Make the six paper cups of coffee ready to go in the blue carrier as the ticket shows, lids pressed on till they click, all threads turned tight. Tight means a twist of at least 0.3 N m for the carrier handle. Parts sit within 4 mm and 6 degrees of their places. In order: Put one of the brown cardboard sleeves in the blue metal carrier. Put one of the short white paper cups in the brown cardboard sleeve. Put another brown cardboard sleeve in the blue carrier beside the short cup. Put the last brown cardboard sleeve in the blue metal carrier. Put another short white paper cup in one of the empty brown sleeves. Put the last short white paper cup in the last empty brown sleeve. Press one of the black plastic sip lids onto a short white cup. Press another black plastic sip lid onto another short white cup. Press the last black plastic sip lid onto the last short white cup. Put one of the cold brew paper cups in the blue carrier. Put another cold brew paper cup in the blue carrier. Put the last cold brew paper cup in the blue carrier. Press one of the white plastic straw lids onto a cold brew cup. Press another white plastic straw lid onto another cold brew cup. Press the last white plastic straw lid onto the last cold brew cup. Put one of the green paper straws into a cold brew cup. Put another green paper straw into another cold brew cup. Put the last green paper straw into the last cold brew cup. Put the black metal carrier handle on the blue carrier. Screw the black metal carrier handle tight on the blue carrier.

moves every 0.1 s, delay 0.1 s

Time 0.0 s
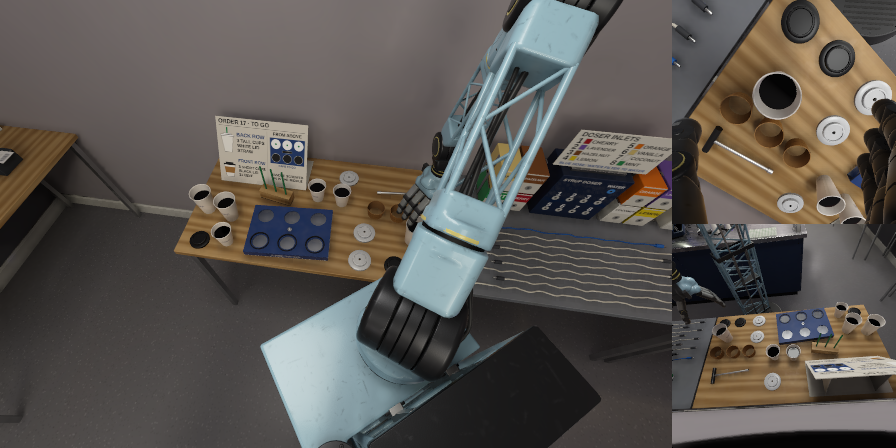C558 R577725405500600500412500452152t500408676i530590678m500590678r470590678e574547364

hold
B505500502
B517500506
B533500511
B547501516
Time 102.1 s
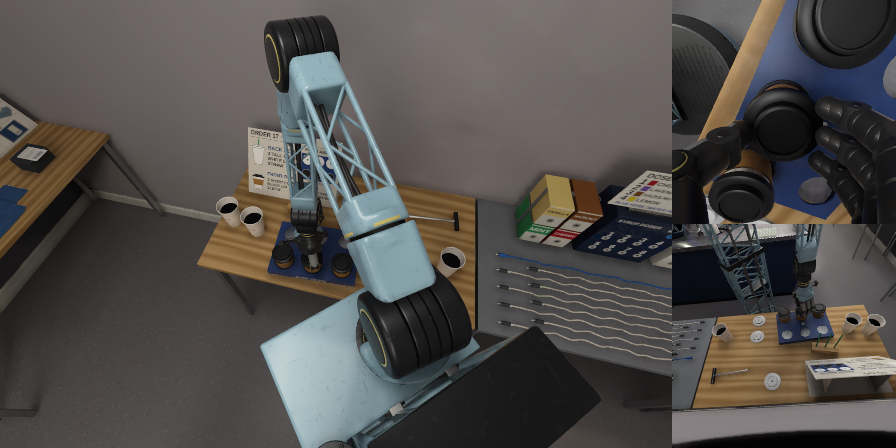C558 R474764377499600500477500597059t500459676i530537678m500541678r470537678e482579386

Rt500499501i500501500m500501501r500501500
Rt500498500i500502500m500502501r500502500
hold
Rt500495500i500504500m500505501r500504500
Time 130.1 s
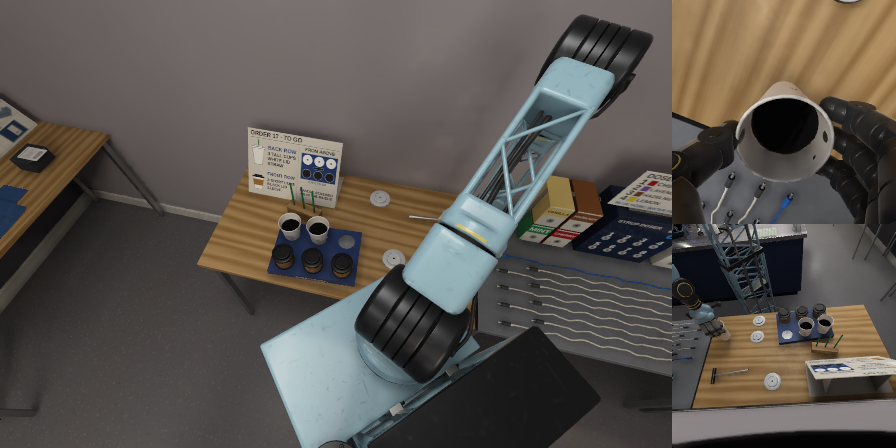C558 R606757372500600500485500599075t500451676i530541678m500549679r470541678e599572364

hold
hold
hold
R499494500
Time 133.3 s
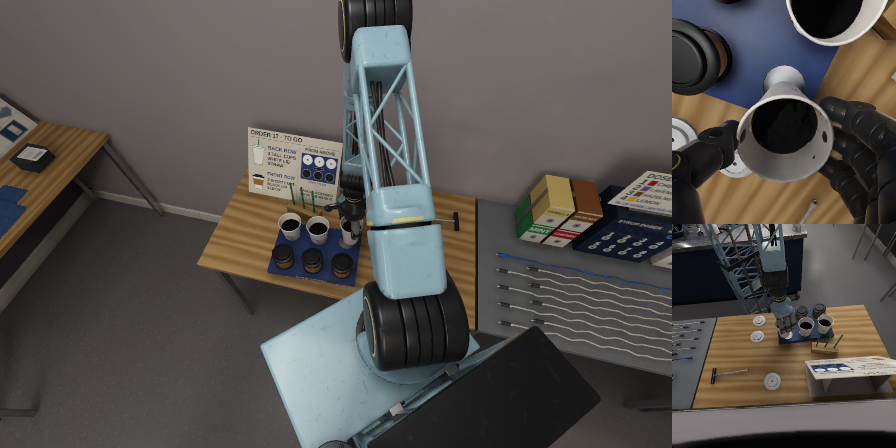C558 R513752403500600502485498599074t500451676i530540678m500548678r470541678e514567388

hold
hold
hold
R496501499
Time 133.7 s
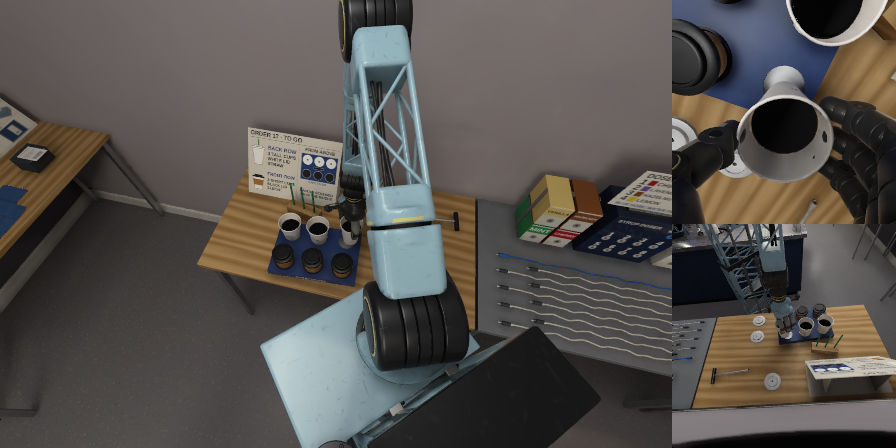C558 R513752403500600502485498599074t500451676i530540678m500548678r470541678e514567388

R492504499501500499500
R489509498
R490514498
R494518499
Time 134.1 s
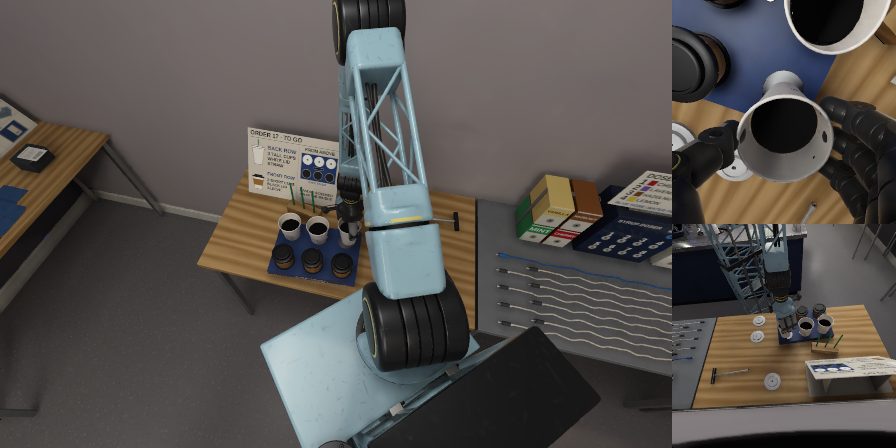C558 R510754402501600503485497599074t500451676i530540678m500548678r470541678e511569389

R498519501
R500516500
R500512500t500503500m500495500
R500507500t500501500m500498500
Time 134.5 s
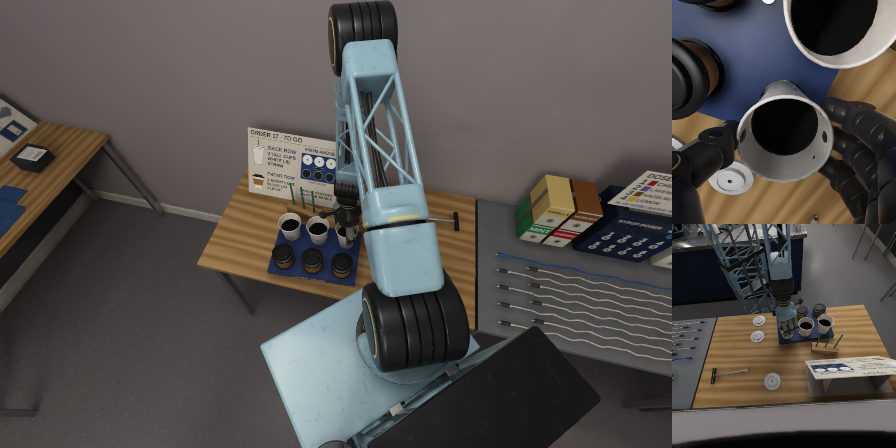C558 R509762402501600503485498599074t500451676i530540678m500548678r470541678e510578393

R500503500t500499500i500501500m500501500r500501500
hold
Rt500499500i500502500m500501500r500502500
Rt500499500i500502500m500501500
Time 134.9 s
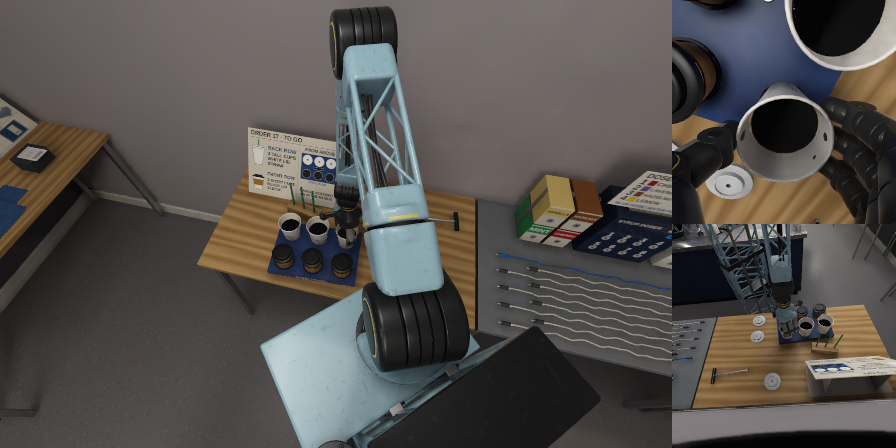C558 R509763402501600503485497599077t500450676i530541678m500550679r470541678e510578393

Rt500497500i500504500m500503500r500504500
Rt500493500i500509500m500506500r500510500
Rt500489500i500514500m500510499r500515500
Rt500489500i500515500m500512499r500515500
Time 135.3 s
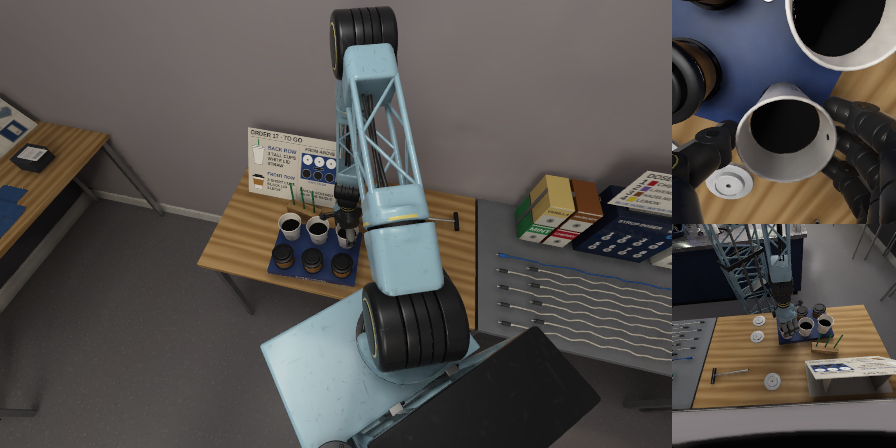C558 R509763402501600503485497599086t500446676i530547678m500555679r470548678e510578393

Ri500511500m500507500
Rt500497500m500502500
R500498500m500498500
R500492500m500497500
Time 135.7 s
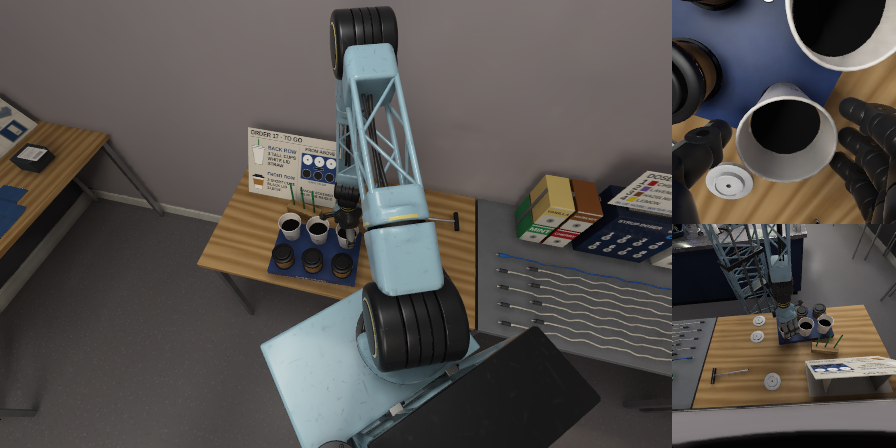C558 R509763402501600503485497599102t500437676i530560678m500563678r470560678e510578393

R500483500
R500471500
R501464499t500502500i500498500m500498500r500498500
R505466499t500505500i500495500m500495500r500495500
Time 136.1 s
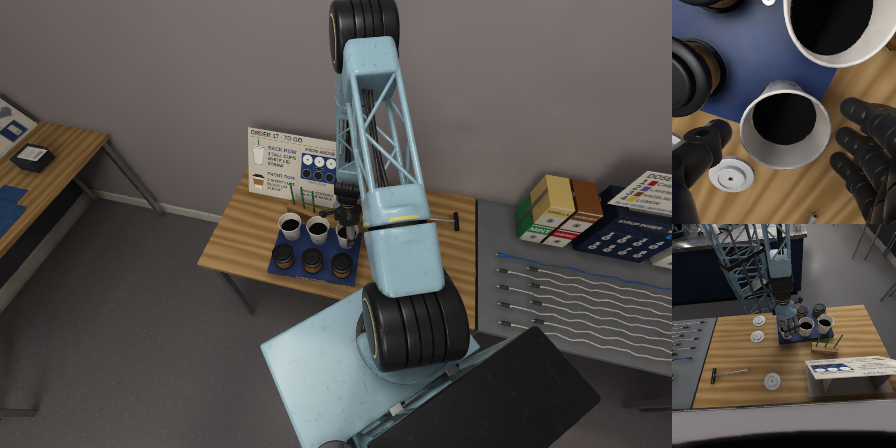C558 R509755402501600503485497599100t500438676i530560678m500561678r470560678e510568388

R512476496500500500500t500509500i500491500m500492500r500492500
R525489493t500510500i500489500m500490500r500490500
R536499488t500508500i500489500m500489500r500489500
R546505485t500506500i500495500m500495500r500495500
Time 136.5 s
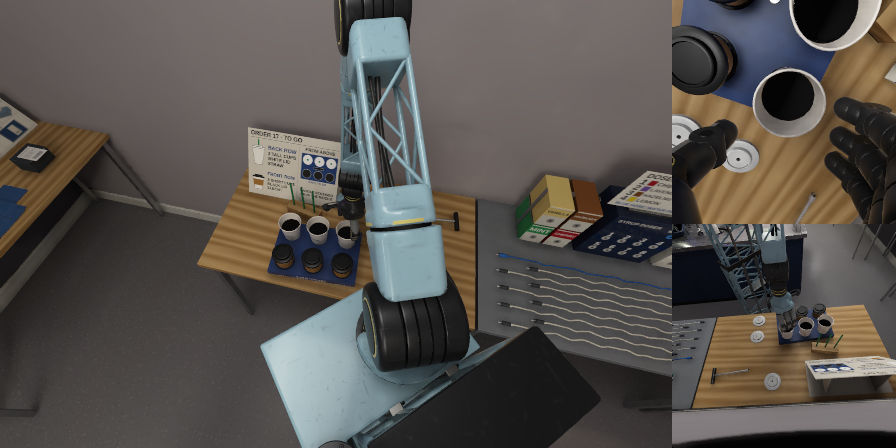C558 R513747401501600504485497599086t500445676i530552678m500554678r470553678e514562386

R551507483i500496500m500495500r500495500
R552508483500500501500t500504500m500496500
R550509483t500501500i500499500m500499500r500499500
R546513484t500504500i500497500m500498500r500497500
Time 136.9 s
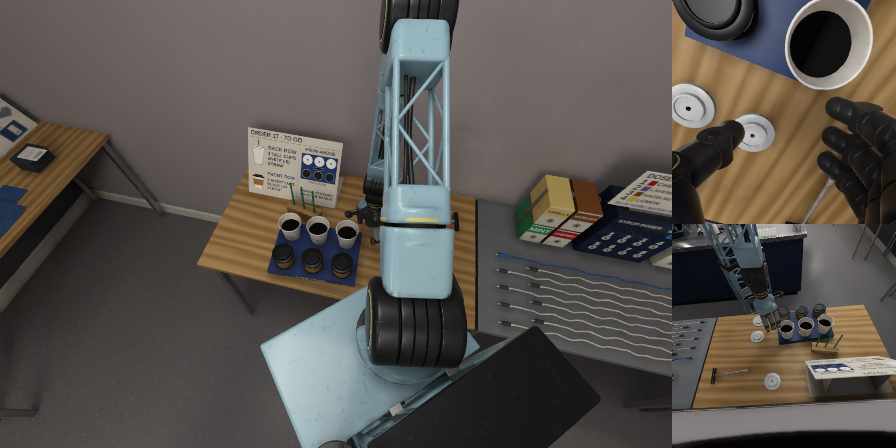C558 R535750393500600504485496599072t500451676i530546678m500546678r470546678e540565387

R540518487t500502500i500499500r500499500
R534524489t500503500i500498500m500498500r500498500
R529529491t500501500i500500499m500499500r500500499
R523535492i500500499
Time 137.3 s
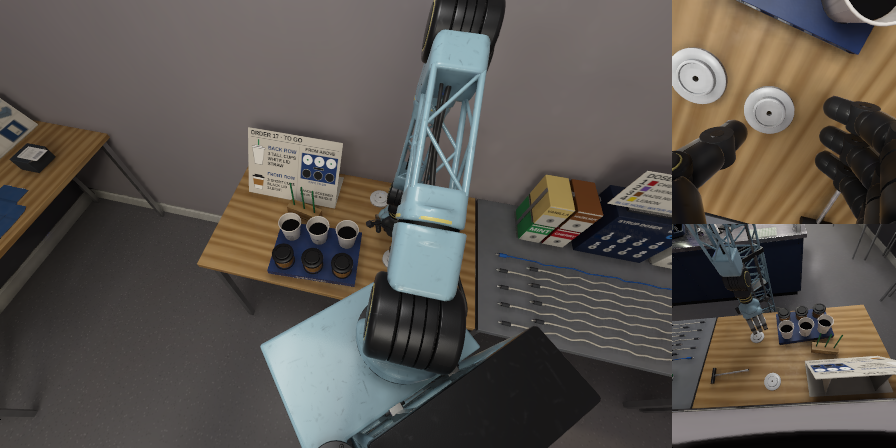C558 R549756388500600503485497599069t500453676i530545678m500545678r470545678e554571387

R517538494i500501500
R511541496r500500501
R507539498i500500501r500500501
R502531498
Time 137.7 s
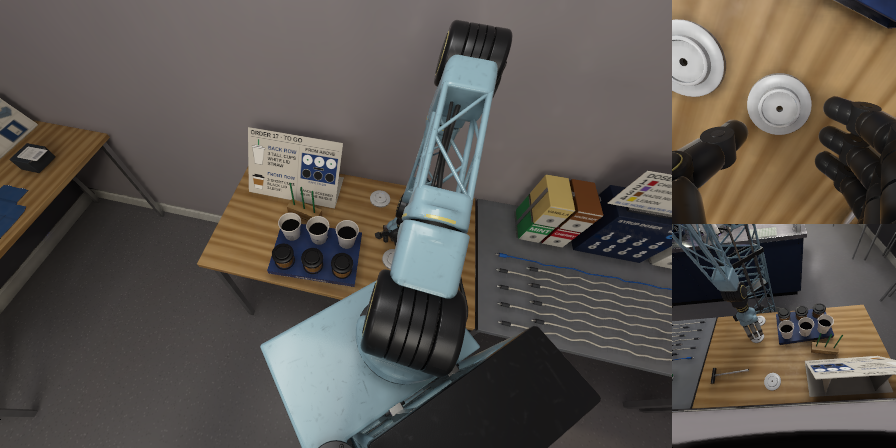C558 R557771386500600503485497599068t500453676i530545678m500545678r470545678e563586391

R501520500e511522502
R500510500501500501500e509511500
Re506504499
hold
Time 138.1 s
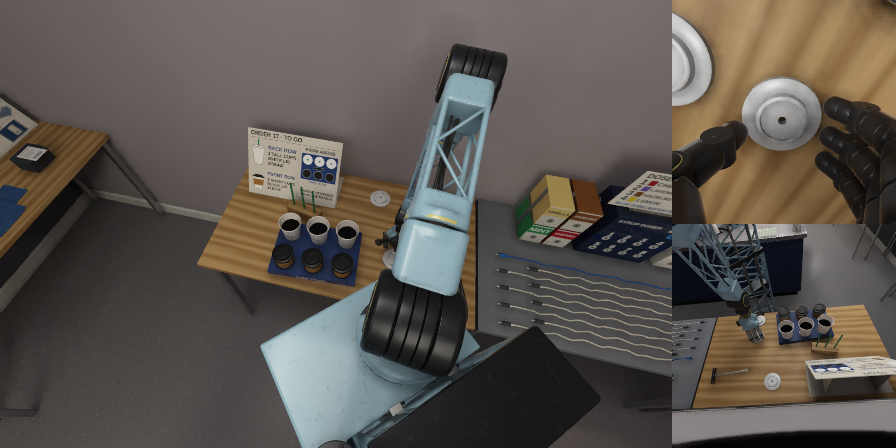C558 R557781385499600504485496599068t500453676i530544678m500545678r470545678e567597393

hold
hold
hold
R499506500
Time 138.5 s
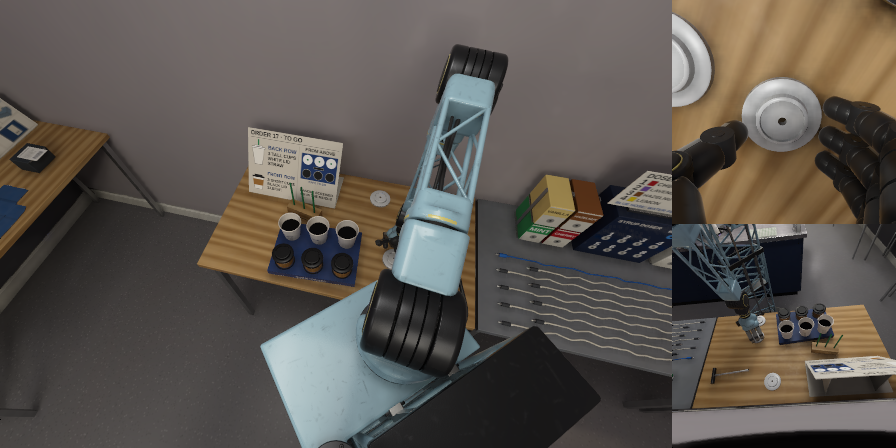C558 R557781385499600504485496599068t500453676i530544678m500545678r470545678e567596392

R499512500t500502500i500498500m500498500r500498500
R499515500t500505500i500495500m500495500r500495500
R500513500i500495500m500495500r500495500
R500507500t500505500i500495500m500495500r500495500
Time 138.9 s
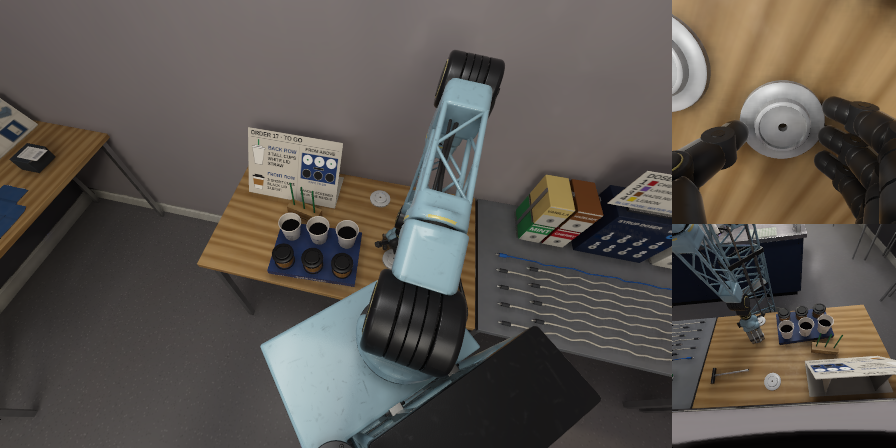C558 R557785385499600504485496599063t500455676i530542678m500542678r470542678e567602393

R500503499t500502500i500499500m500499500r500499500
R500502500t500505499i500497499m500498499r500497499
R500504500t500505499m500498499
Rt500505499i500497499m500497499r500497499
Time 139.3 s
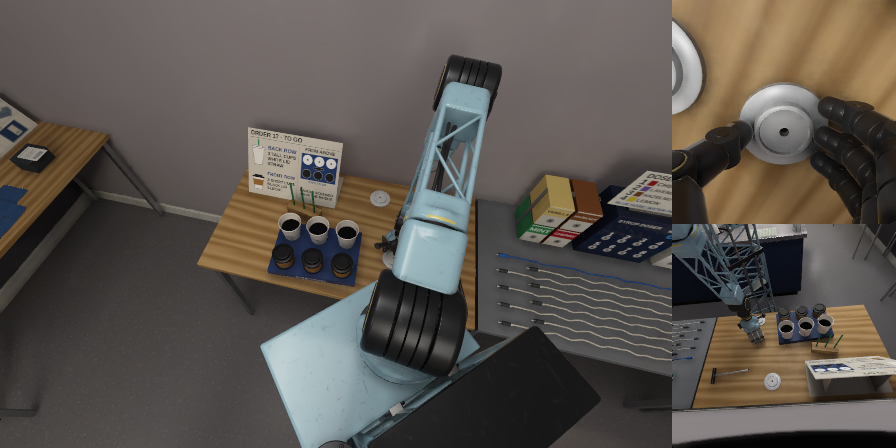C558 R557787385499600504485496599057t500459676i530538678m500539678r470538678e567603394

Ri500498500
R500500501m500498500
R500496501
R500489501t500505499i500499500m500497500r500499500
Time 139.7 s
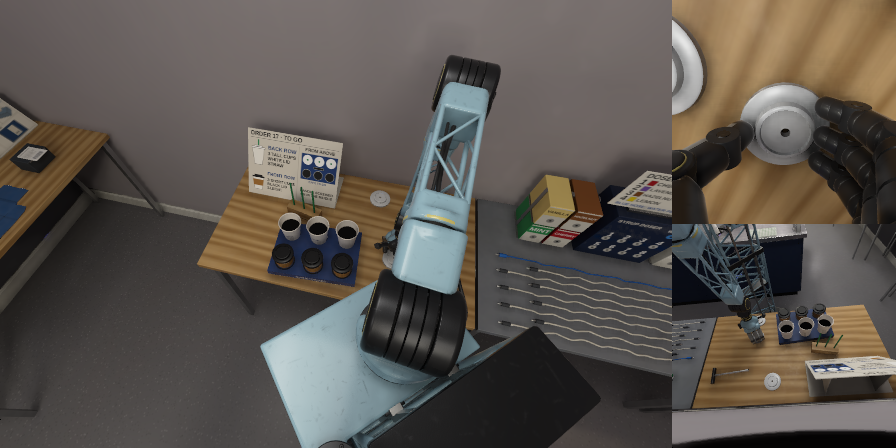C558 R557787385499600503485496599056t500460675i530536678m500539678r470537677e567602394

R500483500500500500500m500496500r500499500
R500482500
R500486500t500504500i500499500m500495499r500499500
R500492499
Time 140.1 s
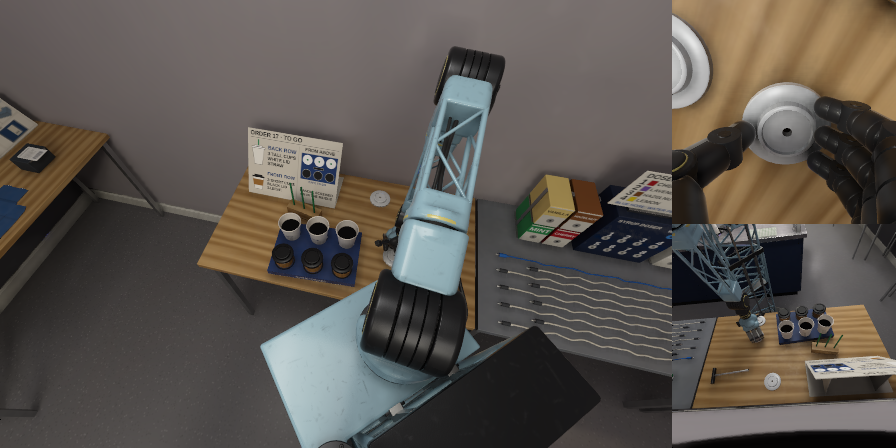C558 R557781386499600504485496599056t500461675i530536678m500540678r470536677e566596393

hold
Rr500499500
hold
Rt500503499m500496500
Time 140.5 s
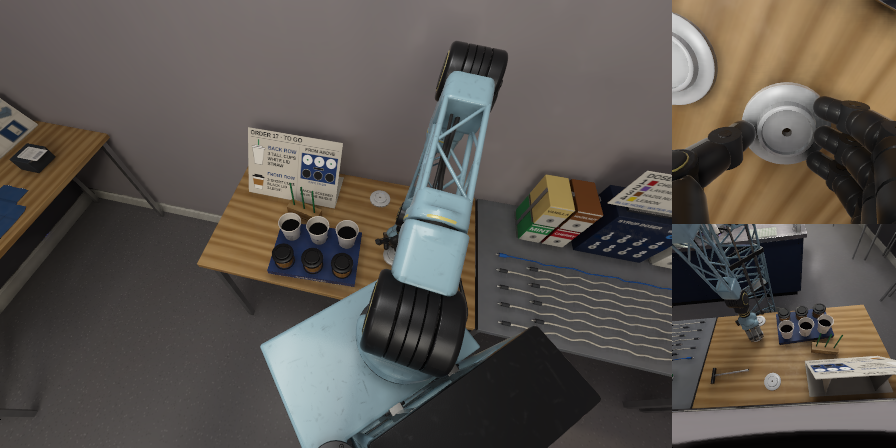C558 R557779385499600504485496599055t500461676i530535678m500539678r470535677e566595392

R500496500
R500489500t500502500r500501501
R499478501
R498466501i500501500
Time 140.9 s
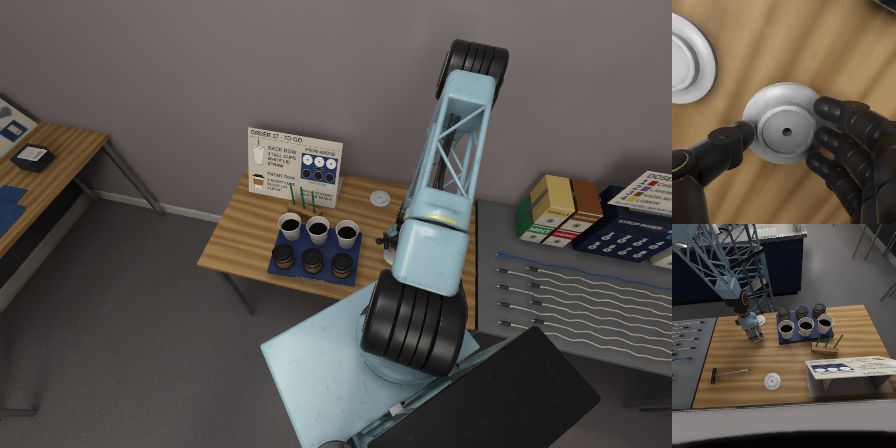C558 R557778385499600504485496599056t500461676i530535678m500540678r470535678e566593392

R494459502
R490457504t500502500m500497500
R483461506
R477465508t500501500
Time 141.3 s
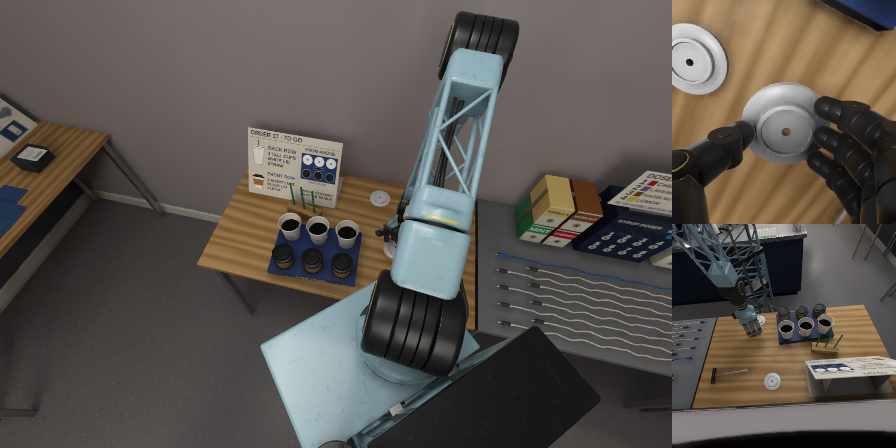C558 R555762386499600504485496599056t500460676i530536678m500539678r470536678e562578388

R470471511m500498499
R464477513
R458483516
R453488518m500498500r500501500
